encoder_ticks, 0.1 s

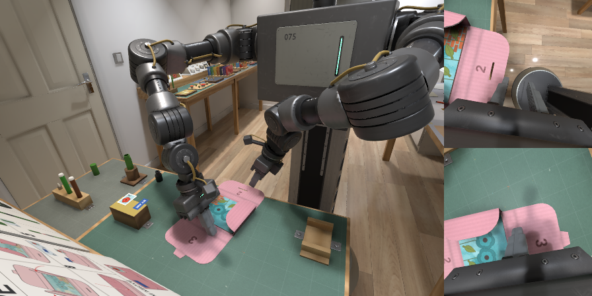R joints 91 18 -122 87 -40 8 -108, 549 -83 816, 0 34 -94, 100 -1 0, 0. L joints 83 -4 -117 118 -44 -29 -71, 296 -90 813, 0 -42 -91, -100 1 0, 38. Torso joints 731. Camera 839 213 1265, -69 -56 -46, -59 80 -8
3079,2250,663,3043,1597,2144,821,0,2992,1999,716,3387,1542,1718,1244,38,731

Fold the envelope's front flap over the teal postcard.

3071,2246,660,3032,1601,2146,817,0,2995,2004,719,3382,1543,1729,1238,38,730
